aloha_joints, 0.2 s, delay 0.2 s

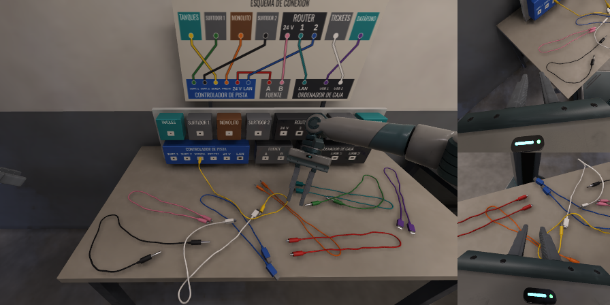R joints 91 39 -103 79 125 -92 -115, 568 -227 80, -51 27 -82, 48 88 0, 30. L joints 116 96 -98 107 106 -76 -23, 502 555 244, 47 -33 -82, -57 -82 0, 30. Torso joints 648. Base. Head 0 36. Camera 140 1 589, 81 0 -59, 0 -100 0
[2.020, 1.681, -1.706, 1.866, 1.855, -1.319, -0.399, 0.23, 1.586, 0.682, -1.800, 1.385, 2.188, -1.603, -2.003, 0.23, 0.648, 0.000, 0.000, 0.000, -0.002, 0.628]

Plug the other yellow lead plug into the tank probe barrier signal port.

[2.021, 1.680, -1.704, 1.870, 1.854, -1.320, -0.394, 0.23, 1.586, 0.684, -1.800, 1.385, 2.187, -1.604, -2.006, 0.23, 0.648, -0.002, 0.083, 0.001, -0.003, 0.628]
